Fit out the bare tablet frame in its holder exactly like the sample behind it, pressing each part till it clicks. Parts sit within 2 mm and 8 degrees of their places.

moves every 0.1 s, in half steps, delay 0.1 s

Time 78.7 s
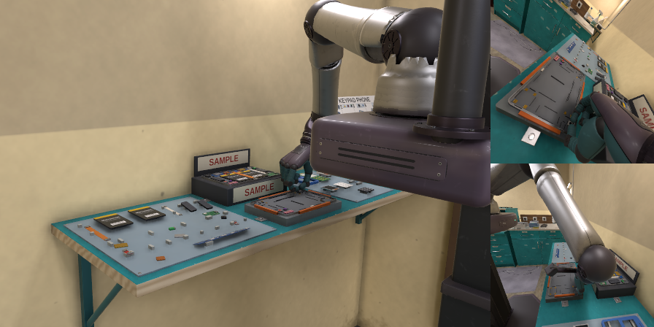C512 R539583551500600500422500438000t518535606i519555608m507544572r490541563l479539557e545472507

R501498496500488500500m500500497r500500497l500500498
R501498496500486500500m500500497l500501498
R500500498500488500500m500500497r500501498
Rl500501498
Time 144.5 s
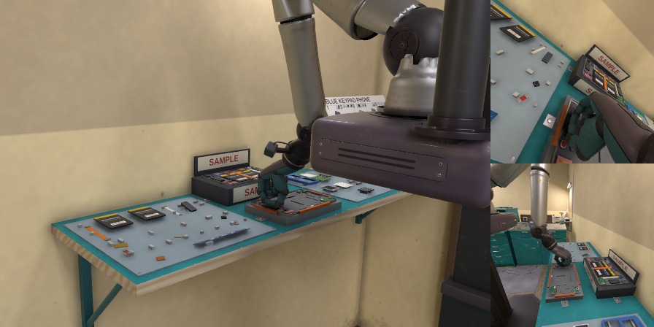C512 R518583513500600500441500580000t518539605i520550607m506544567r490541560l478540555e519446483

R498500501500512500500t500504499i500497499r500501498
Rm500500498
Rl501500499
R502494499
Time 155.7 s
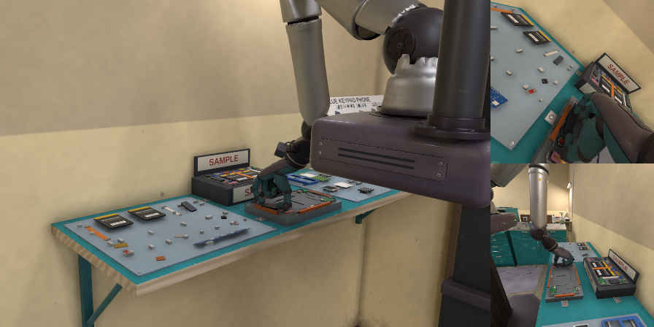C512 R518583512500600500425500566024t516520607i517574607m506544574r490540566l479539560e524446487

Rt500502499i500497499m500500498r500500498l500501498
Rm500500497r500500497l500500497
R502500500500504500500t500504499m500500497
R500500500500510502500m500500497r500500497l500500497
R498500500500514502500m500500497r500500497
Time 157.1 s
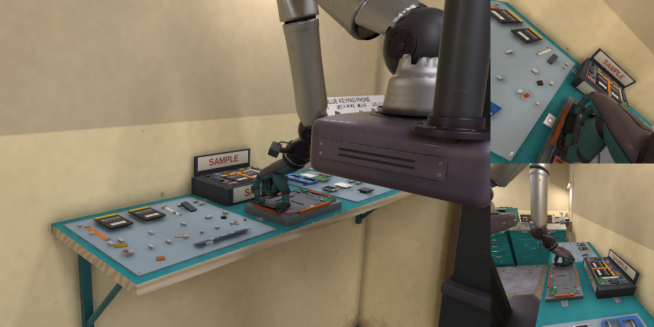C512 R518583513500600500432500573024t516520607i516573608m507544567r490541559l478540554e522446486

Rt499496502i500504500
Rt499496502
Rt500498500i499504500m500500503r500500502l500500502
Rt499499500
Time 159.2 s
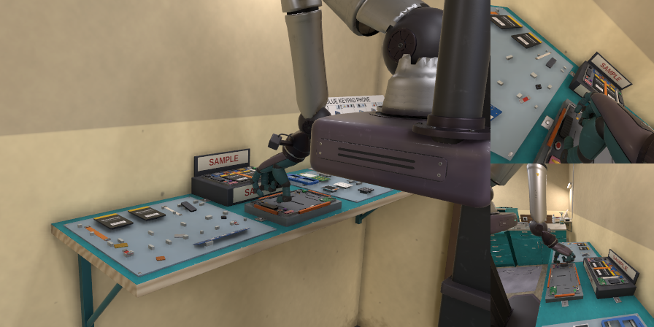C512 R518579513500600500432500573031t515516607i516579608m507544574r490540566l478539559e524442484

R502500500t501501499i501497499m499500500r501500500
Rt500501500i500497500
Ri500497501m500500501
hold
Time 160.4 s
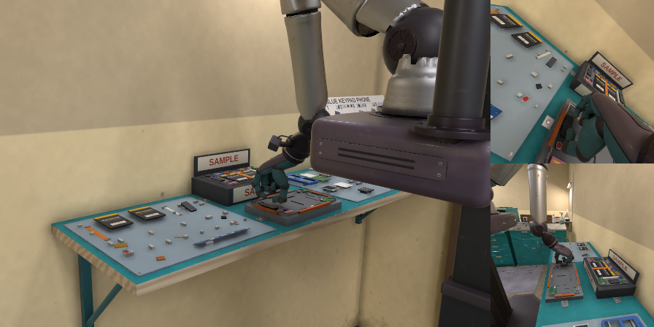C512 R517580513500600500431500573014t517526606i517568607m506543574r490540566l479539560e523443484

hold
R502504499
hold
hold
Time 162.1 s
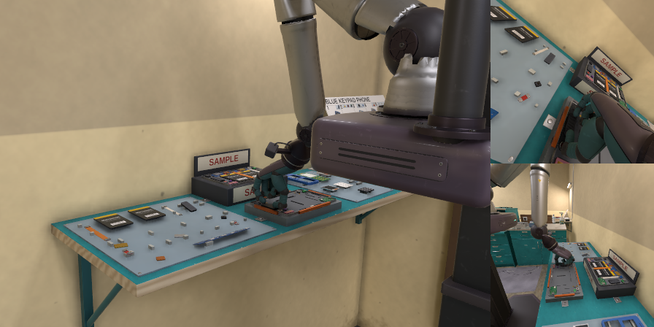C512 R517583513500600501435499576015t517526605i518568606m506543574r490540566l479539560e520446485

R503528497
R503532497t500499503e484534508
Ri499502504
hold
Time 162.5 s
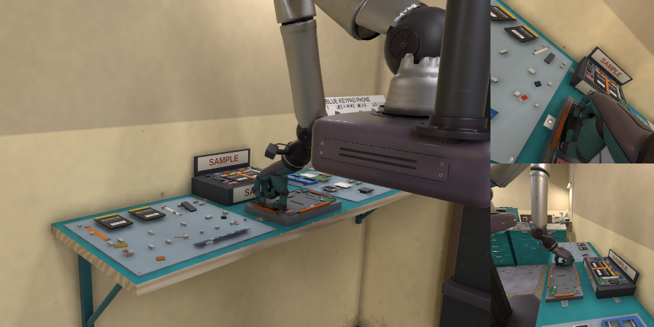C512 R517583513500600501436499576014t517526604i517568606m506543574r490540566l479539560e520447485

R502518499t501498504i499502505
R502504499498498500500
R502500499498490500500t501497505i499503506
R503496497498482500500i498504505
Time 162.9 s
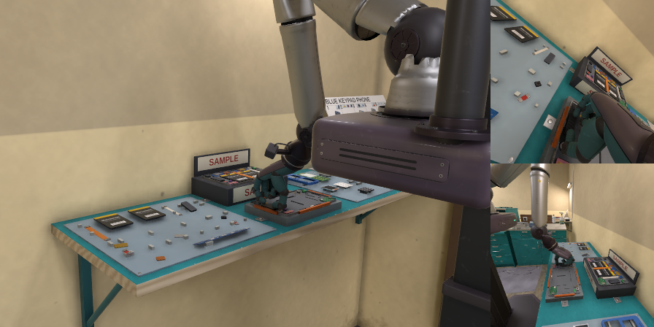C512 R517583513500600501435499576014t517526606i517567607m506543574r490540566l479539560e521446485

R503480497500484500500
R503464497500490500500i499505503
R502466499t499500499i499503500
R502476499t499501497i500499497
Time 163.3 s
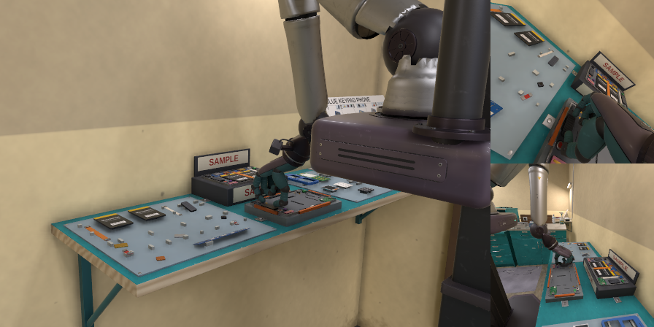C512 R517579513500600500429500571018t518524609i516571612m506543574r490540566l479539560e524442484

R502492499i501497496
hold
hold
hold
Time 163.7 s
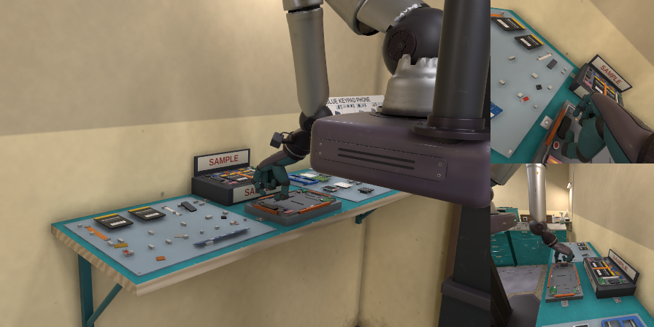C512 R518578513500600500429500571016t517525606i517569608m506543574r490540566l479539560e524441483

R489498495503506497500t501504500i501496500
R473498491508514492500
R452500484512528484500i500496500
R435504478516538477500t500500499i499500500
R428508476519542474500t500506497i501493497m500500499r500500499l500500499
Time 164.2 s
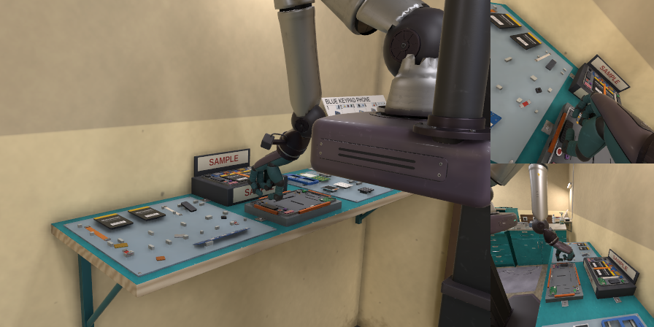C512 R514578512504600503434500575011t518528606i518565608m506543574r490540566l479539560e517441477

R428508474517542473500t500501500i500499500m500500501r501500500l500499500
R432510477514542475500t501507498i502491497m500500499r500500499l500500499
R433510477513540474500t500498502i499503502m500500501r500500501l500500501
R431512479510540476500t500498501
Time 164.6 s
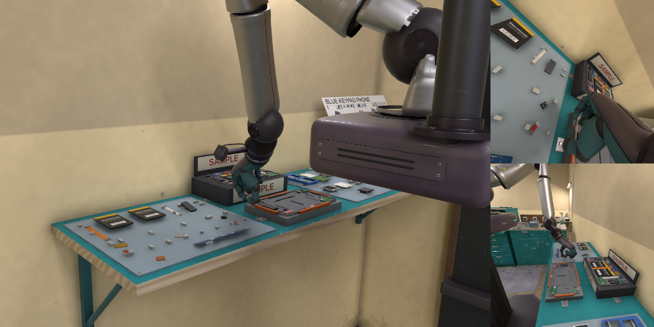C512 R502579508523597510458501591004t518533605i519559606m506543574r490540566l479539559e490451439

R423510477510538476500i499505502
R425508479510536478500e476696290
R438506483507528481500e499658364
R461506490506520485500e505600431
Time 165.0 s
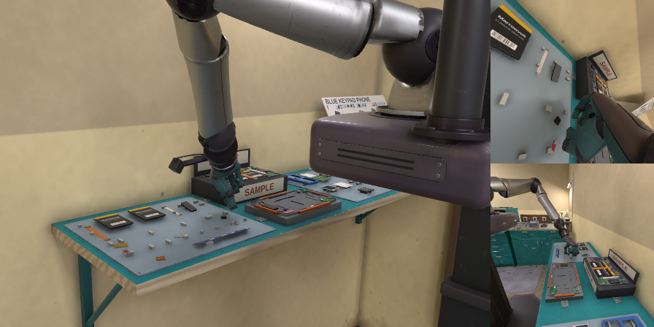C512 R490581505538592507479501598009t518530606i518564608m506543574r490540567l479539560e483480404

R484504496e501554471
hold
hold
hold
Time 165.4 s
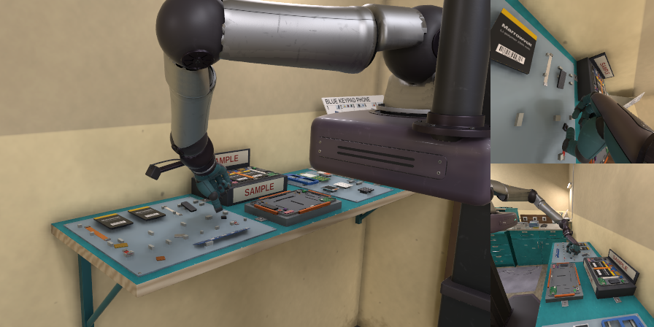C512 R487582504544590506485500599009t518530606i518564608m506543574r490540567l479539560e483487400

hold
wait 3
R504500501498502508500t500505500i500495500
R508502502498502518500
R514506503496504534500i501495500
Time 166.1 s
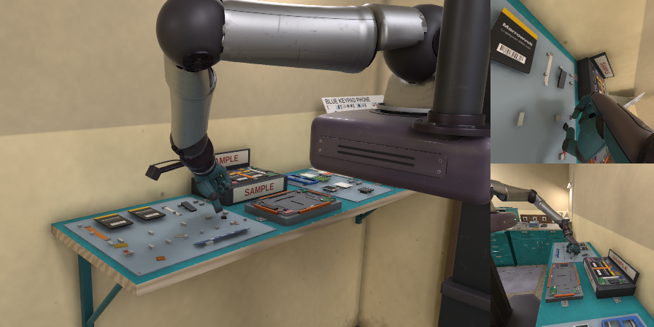C512 R487582504543590506485500599008t518530606i518563608m506543574r490540567l479539560e483486400

R520508503495506546500i501495500
R524510504493508554500t500501500i501495500
R523508506495508552500t500497500i500495500
R515504506498506543500t500496500i500495499e547380695
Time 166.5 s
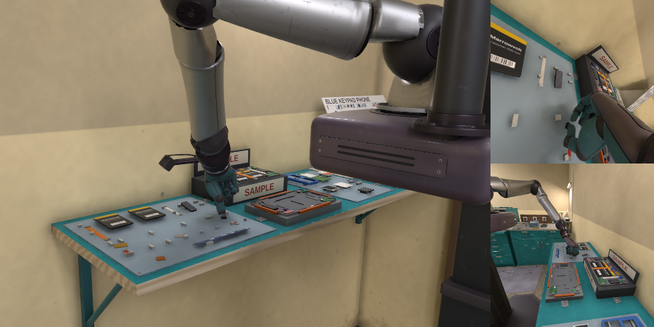C512 R489585504518598501489501599000t518535606i519556608m506543574r490540567l479539560e484462426

R508500502499504531500t500501500i500498499m500500499r500500499l500500499e544430639
R500504498500502518500t500505499i500497498m500500497r500500497l501500497e526472577
R500510498t500504500i500498500m500501500r500500499l501500500
R502512500t500504500m500500501r500500501l500500501
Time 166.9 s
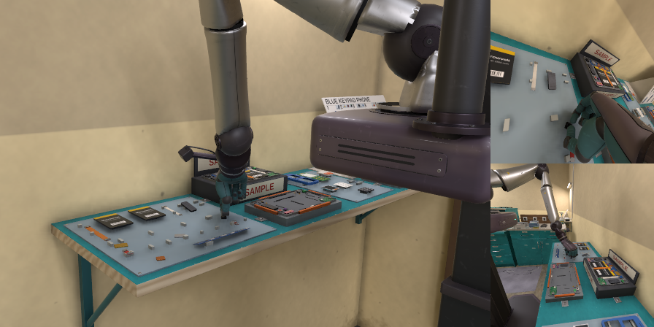C512 R490586504501600500491500600000t518536606i519552607m506543573r490540565l479539558e489453444

R502510500t500503501
R500506502t500504500
R496502501t500504500
R491502504t500504500
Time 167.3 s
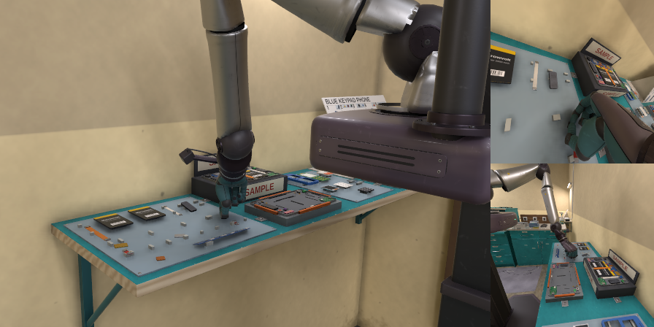C512 R489587505500600500492500600000t517539606i519552608m507543574r490540566l478539560e489454445

R486500505t500501499i500497499m500500499r500500499l501500499
R486500505t501503498i501495498m500500497r500500497l501500497
R491500504i501495497
Rm500500497r500500497
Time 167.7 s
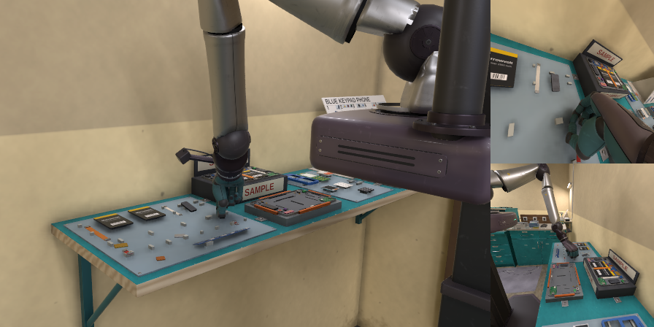C512 R487587505500600500491500600000t517540606i519551608m507543572r490540565l479539558e488455443

Rm500500497r500500497l500500497
R500492500m500500497r500500497
R502486500m500500497r500500497
R502480500m500500497r500500497l501501498
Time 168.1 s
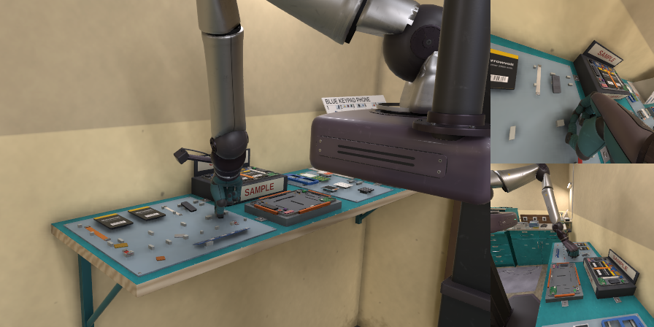C512 R486587506500600500491500600000t518540606i519551607m507543569r490540561l479539555e488455442

R504482499m500500497r500501498
R502486499r500501498l500501498
Rt500502499i500498499m500501498l500501499
R502496500m500501500r499501500
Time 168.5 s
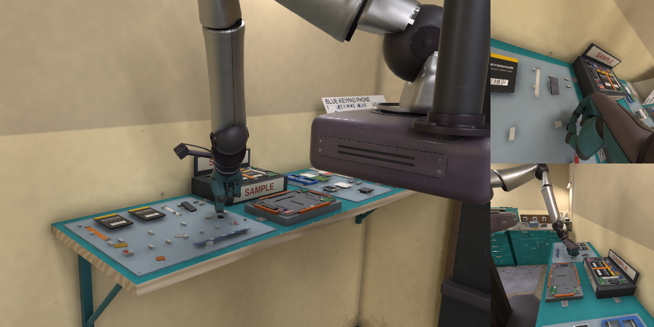C512 R486584505500600500491500600000t518540606i519551607m507543566r490541559l479540553e489453441

Rt500501499m500500502l500500501
Ri500499499r500501502
Rl500499502
R502498500t500500499i500500499m500500502r500500502
R502496500t500496500i499505500r500499503l501499502
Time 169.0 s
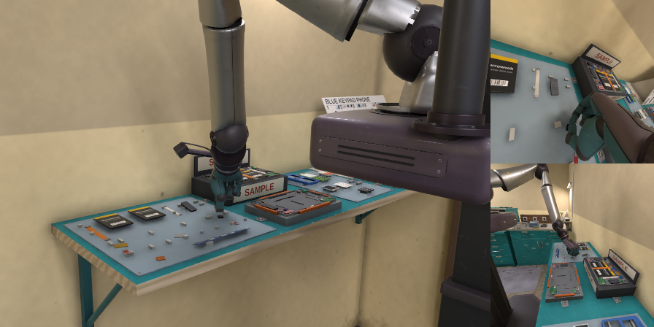C512 R486584505500600500492500600000t517539606i519551607m507544567r490542560l478540555e489453441

R504492501500498500500t500492501i499511501m499500505r500499504l501498503
R504488499t500490502i498513500m499500505r500499505l501498503
R506488499t500493501i499509500m499500505r500499503
Rt500497500m500500502r500500502l500500501
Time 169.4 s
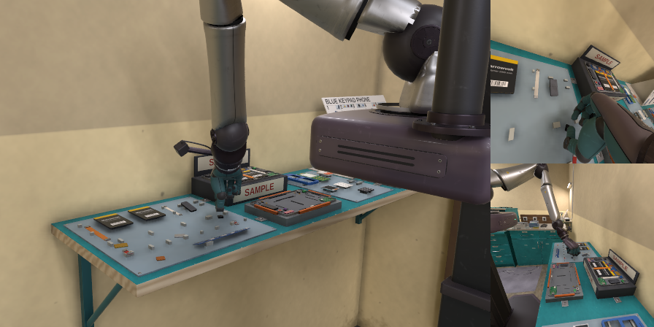C512 R487583506500600500491500600009t517530607i518564608m506543573r490540565l479538558e490451441

Rm500500501l500501501
Rm500500501
Rl500501501
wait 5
R506504499500492502500
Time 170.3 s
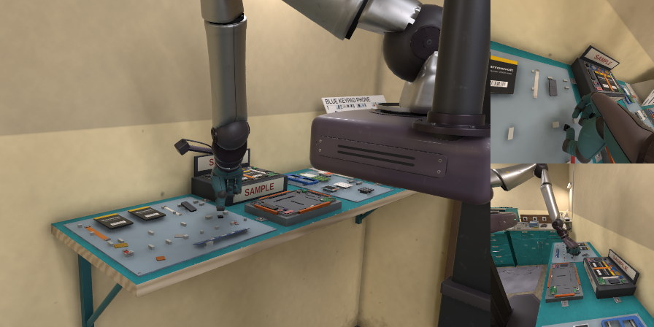C512 R487582506500600500491500600010t517529607i518565608m506543574r490540566l479539559e490451441

R508510500500482502500
R512514501500476500500
R510516500500476500500
R506518499500482500500
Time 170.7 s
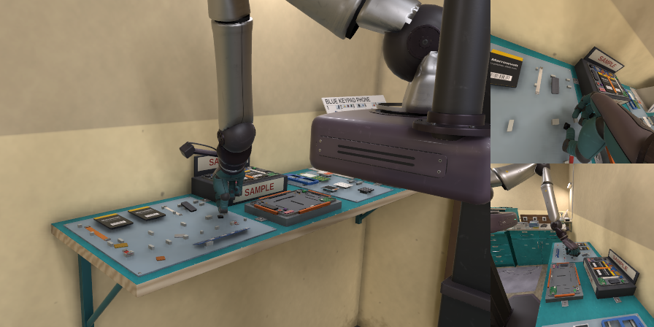C512 R488584506500600500481500598010t517529607i518565608m506543574r490540566l479539559e492450448

R504520499
R502520499
R502516500
hold
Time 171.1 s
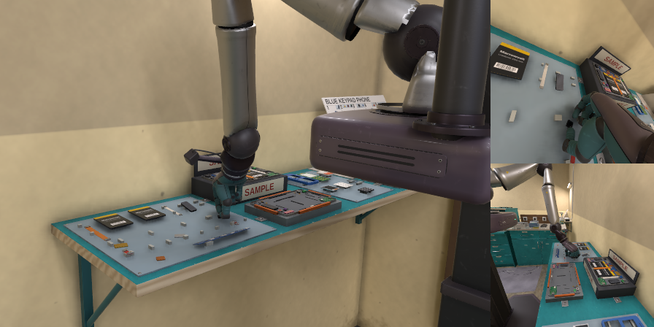C512 R488588506500600500475500597010t517529607i518565608m506543574r490540566l479539559e493452454

hold
hold
Rt500505500i500496501
Ri500495500
hold
